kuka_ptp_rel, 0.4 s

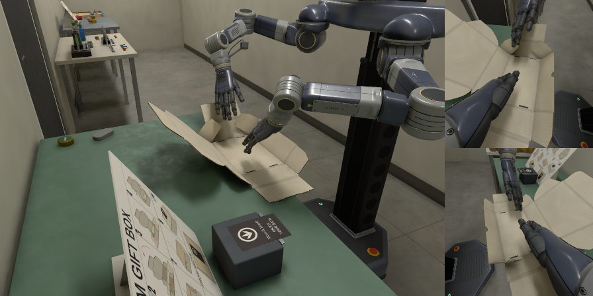R joints 51 98 -97 92 126 -65 -11, 426 -132 909, -46 7 -88, 56 79 -24, 29, tips 56 104 75, 27 143 97, 5 153 102, -17 142 101, -40 122 85. L joints 51 82 -88 90 109 -75 -7, 424 136 871, -51 -7 -86, -56 79 27, 30, tips 56 -104 74, 27 -144 97, 4 -154 102, -23 -131 111, -40 -123 85. Torso joints 486. Base. Camera 900 876 1328, -33 -82 -48, -93 38 -2

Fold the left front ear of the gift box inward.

R: PTP_REL {A1 -12.18, A2 -8.76, A3 -7.29, A4 -6.34, A5 -4.83, A6 8.71, A7 7.93}
R: GRIP(29.4)
L: PTP_REL {A1 17.63, A2 2.03, A3 3.18, A4 10.21, A5 -2.24, A6 -4.56, A7 -19.83}
L: GRIP(29.4)
L: SET_ring({ring_x 2.4, ring_y -8.0, ring_z -7.8})
